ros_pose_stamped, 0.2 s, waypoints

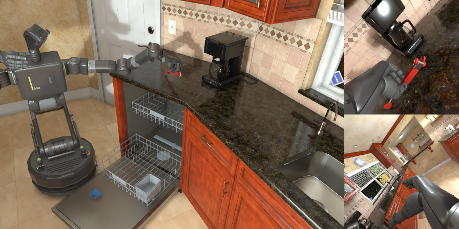R 405 -42 1121, 21 97 -10, 97 -20 13, 96, tips 15 -12 123, 21 106 124, 4 106 125, -13 107 122, -28 104 102. L 418 807 874, -7 20 -98, -7 -98 -19, 5, tips 17 -41 122, 24 -62 126, 4 -60 124, -12 -57 122, -28 -59 109. Camera 1919 -14 1667, -73 40 -55, 46 89 2
right_pose: {position: {x: 0.4048, y: -0.0417, z: 1.1210}, orientation: {x: -0.545, y: -0.502, z: -0.548, w: 0.387}}
right_gripper: {position: 0.0960}
right_thumb: {thumb_x: 0.0150, thumb_y: -0.0120, thumb_z: 0.1231}
right_index: {index_x: 0.0211, index_y: 0.1056, index_z: 0.1242}
right_middle: {middle_x: 0.0040, middle_y: 0.1063, middle_z: 0.1253}
right_ring: {ring_x: -0.0125, ring_y: 0.1067, ring_z: 0.1216}
right_little: {little_x: -0.0281, little_y: 0.1043, little_z: 0.1022}
left_pose: {position: {x: 0.4175, y: 0.8069, z: 0.8742}, orientation: {x: -0.994, y: 0.031, z: 0.039, w: 0.099}}
left_gripper: {position: 0.0053}
left_thumb: {thumb_x: 0.0174, thumb_y: -0.0408, thumb_z: 0.1217}
left_index: {index_x: 0.0237, index_y: -0.0621, index_z: 0.1256}
left_middle: {middle_x: 0.0038, middle_y: -0.0601, middle_z: 0.1236}
left_ring: {ring_x: -0.0123, ring_y: -0.0572, ring_z: 0.1217}
left_little: {little_x: -0.0279, little_y: -0.0593, little_z: 0.1092}

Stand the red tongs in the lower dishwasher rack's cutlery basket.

right_pose: {position: {x: 0.4048, y: -0.0416, z: 1.1210}, orientation: {x: -0.545, y: -0.502, z: -0.549, w: 0.387}}
left_pose: {position: {x: 0.4169, y: 0.8068, z: 0.8744}, orientation: {x: -0.994, y: 0.032, z: 0.038, w: 0.099}}
left_gripper: {position: 0.0000}
left_thumb: {thumb_x: 0.0174, thumb_y: -0.0688, thumb_z: 0.1067}
left_index: {index_x: 0.0202, index_y: -0.0378, index_z: 0.1141}
left_middle: {middle_x: 0.0049, middle_y: -0.0523, middle_z: 0.1203}
